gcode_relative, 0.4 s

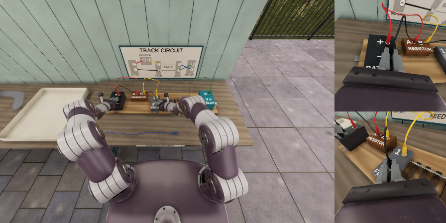R 615 84 78, 64 65 -42, 71 -70 0, 11. L 619 405 110, 90 -13 -41, -15 -99 -1, 11. Base. Camera 15 2 779, 59 0 -81, 1 -100 0

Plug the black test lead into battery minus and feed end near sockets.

T1 G91 G1 X-0.5 Y-0.4 Z-12.0 A0.0 B0.0 C0.0 S0.3
T2 G91 G1 X-1.0 Y-0.4 Z-12.0 A0.0 B0.0 C0.0 S0.4
